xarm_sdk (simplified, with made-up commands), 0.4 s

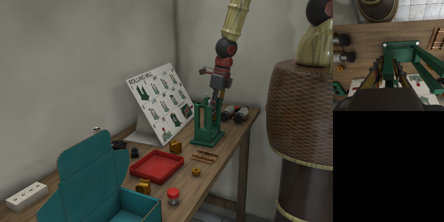R 394 123 96, 17 0 -98, -2 100 0, 27. Camera -4 1128 490, 50 -80 -33, -85 -52 -5
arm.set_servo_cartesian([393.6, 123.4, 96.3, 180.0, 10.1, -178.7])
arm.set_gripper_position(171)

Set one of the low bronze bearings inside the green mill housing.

arm.set_servo_cartesian([393.4, 122.5, 90.3, 180.1, 10.1, -178.8])
arm.set_gripper_position(89)
